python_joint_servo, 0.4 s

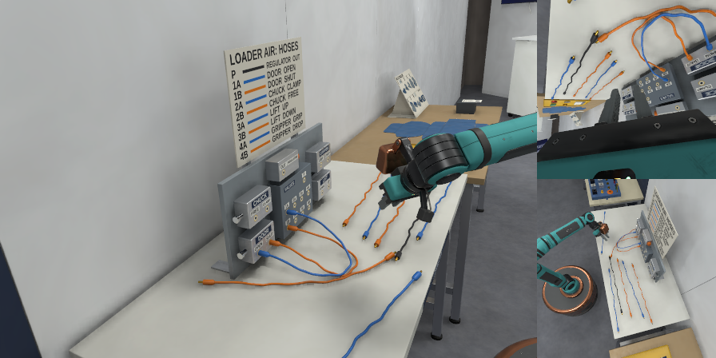R joints -50 -12 112 -46 74 87, 502 285 207, 63 -32 -71, 45 89 0, 24. Camera 63 1135 650, 66 -66 -36, -73 -68 -8
arm.servo_j([-0.871, -0.218, 1.951, -0.798, 1.294, 1.524])
arm.gripper.move(0.024)

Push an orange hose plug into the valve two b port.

arm.servo_j([-0.873, -0.153, 1.932, -0.793, 1.434, 1.729])
